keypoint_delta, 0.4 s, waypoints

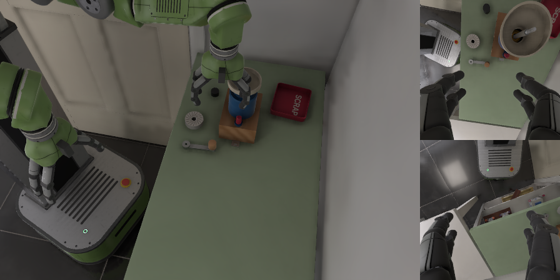R -302 682 364, 0 100 0, 53 0 85, 126, tips 18 -74 147, 18 74 147, -18 74 147, -18 -74 147. L 22 687 564, -3 100 -1, 100 3 -7, 92, tips 18 54 147, 18 -54 147, -18 -54 147, -18 54 147. Base. Camera 918, 0 84 54, 100 0 0

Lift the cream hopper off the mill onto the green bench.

R500500500501500500501500500 L560509582511497519502503489t500500500i500499500m500499500r500501500 B500500500
